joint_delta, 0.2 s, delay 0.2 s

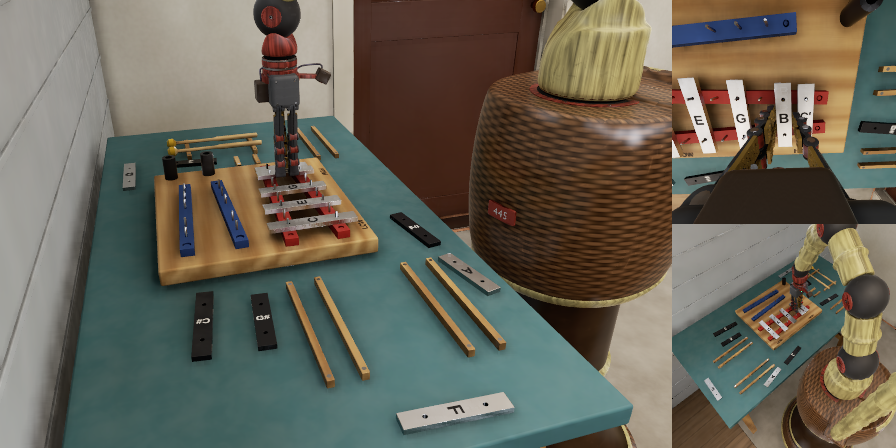R joints 41 22 39 90 0 28 -26, 436 -348 75, 0 0 -100, -26 -97 0, 24. Torso joints 270. Base. Camera 908 618 488, -46 -76 -46, -85 52 -1

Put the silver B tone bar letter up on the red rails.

R499502499499499503501515 B500500500
